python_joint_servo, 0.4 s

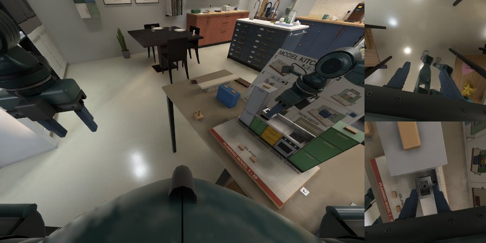R joints 107 74 -104 106 95 -78 3, 459 -355 144, 20 12 -97, 49 -87 -1, 32. L joints 109 72 -83 132 111 -104 -102, 306 267 228, 1 0 -100, 25 -97 0, 62. Torso joints 449. Base. Head 0 47. Camera 109 0 467, 68 0 -73, 0 -100 0
right.servo_j([1.861, 1.286, -1.809, 1.853, 1.655, -1.356, 0.044])
right.gripper.move(0.032)
left.servo_j([1.910, 1.251, -1.452, 2.303, 1.945, -1.819, -1.786])
left.gripper.move(0.062)
torso.move(0.449)
base.move(0.000, 0.000, 0.000)
head.move(0.001, 0.819)

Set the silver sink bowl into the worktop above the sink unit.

right.servo_j([1.840, 1.297, -1.813, 1.861, 1.639, -1.316, 0.041])
right.gripper.move(0.000)
